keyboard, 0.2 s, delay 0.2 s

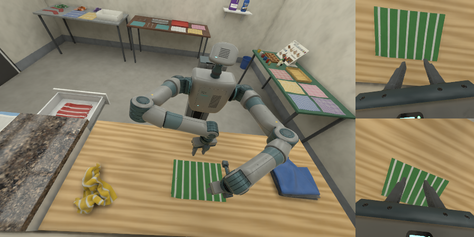R 212 763 352, 0 100 0, 98 0 18, 55. L 280 764 145, 0 100 8, 98 -2 18, 56. Base. Camera 1752, 8 77 63, 99 -11 0

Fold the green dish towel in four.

R> d9 f2 s2 e3 L> a10 f2 s2 e3
